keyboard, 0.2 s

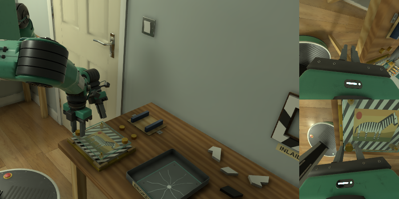R -227 670 864, -1 100 1, 84 1 -53, 36. L -164 750 1110, 36 86 -36, 61 -51 -60, 13. Base. Camera 1529, 5 49 87, 100 -10 0

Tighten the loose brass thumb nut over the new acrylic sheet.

-
